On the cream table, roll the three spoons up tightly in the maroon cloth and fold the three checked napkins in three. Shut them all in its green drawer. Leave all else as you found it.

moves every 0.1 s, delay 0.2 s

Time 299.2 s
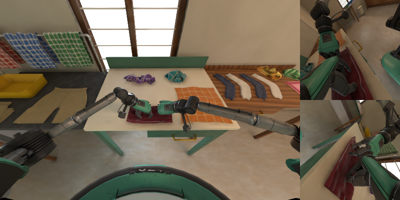C550 R517628333502589545400500504000t514539626i517552626m506545563r489543556l478542551e606560268 L489629325500600500400500500022t515479624i515428625m506457574r490460566l479461560e405579271 E500548

R500501506 Li501510498m500500497l501500497
R500500505501500500500 Lt500495500i500505500m500500497r500500497l501500497
R500500503 Lt500500501i500500501m500500497r500500497
R500500502 Lm500500497l500500498
Lm500500497r499499498l500499498
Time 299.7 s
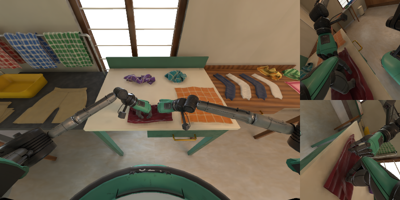C550 R517628336502588547400500504000t514539626i517552626m506545563r489543556l478542551e605561269 L489629325500600500400500500006t516468622i516438624m506457571r491460562l479461556e405579271 E500548

Lm500500499l500499499
Lt499501501i499499501m500500501r499499501l500500501
Lt499502501i499498501m500500502r500500502l500500502
Lm500500503r500500503l500501502
Lt500501500i500499500l500500502
R500500499 Lm500500502r500500502
R500500497t502513495i502489495m500499503r500499502l500500501 L500499500m500500502
R501499495t501507497i501494498m500499506r501498507l501498505 L500496500r500500501l501500501
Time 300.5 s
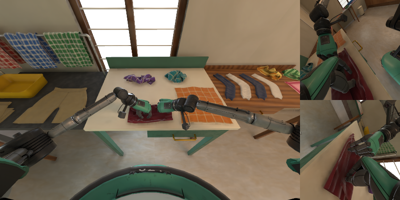C550 R517628337502588547400500504000t514539626i517552626m506545563r489543556l478542551e605561269 L489629325500600500400500500008t515470624i516437625m506457570r490459562l478460556e405579271 E500548

R502497492499500500500t501496499i499505500m500498508r500498506 L499493499r500500501
R503494489497499500500t501500499i500501500m500499508r500499504l501498506 L497490498t499505501i499496501m500500502r500500502l500500502
R503491487494499500500t501495499i499508499m500500506r500500502 L493488497t499509501i499492501
R504490487492500500500t501499500i500503500r500500502 L489487496m500500502
R504490487490501500500t500494500i499507500r500500502l500500502 L487488496t500505500l501501501
